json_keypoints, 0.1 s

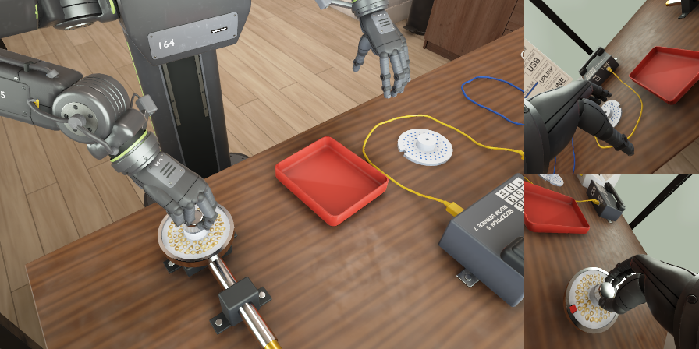R 517 -161 90, 0 0 -100, 78 62 0, 26, tips 12 19 104, 20 57 105, 5 57 105, -8 34 48, -18 34 44. L 405 245 128, 0 0 -100, -100 0 0, 81, tips 13 10 103, 18 -89 104, 3 -90 105, -11 -90 102, -24 -88 86. Camera 883 -216 538, -63 29 -72, 46 89 -4
{"right": {"points": [516.4, -161.3, 209.7, 498.6, -175.4, 89.7, 534.6, -146.9, 89.8], "thumb": [12.4, 18.9, 104.4], "index": [20.2, 57.5, 105.2], "middle": [5.5, 57.4, 104.9], "ring": [-8.2, 34.1, 48.2], "little": [-18.0, 33.7, 43.5]}, "left": {"points": [405.5, 244.8, 248.5, 354.9, 244.7, 128.6, 455.5, 244.8, 128.4], "thumb": [12.7, 10.4, 103.3], "index": [17.7, -89.1, 104.2], "middle": [3.4, -89.6, 105.2], "ring": [-10.5, -90.1, 102.1], "little": [-23.7, -87.9, 85.7]}}

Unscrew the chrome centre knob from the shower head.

{"right": {"points": [516.0, -161.1, 210.3, 496.6, -176.3, 90.3, 535.4, -145.7, 90.3], "thumb": [12.4, 16.8, 104.4], "index": [20.2, 59.7, 105.5], "middle": [5.5, 59.5, 105.0], "ring": [-8.2, 34.1, 49.8], "little": [-17.9, 32.9, 44.7]}, "left": {"points": [405.5, 244.7, 248.3, 355.0, 244.7, 128.4, 455.6, 244.6, 128.2]}}
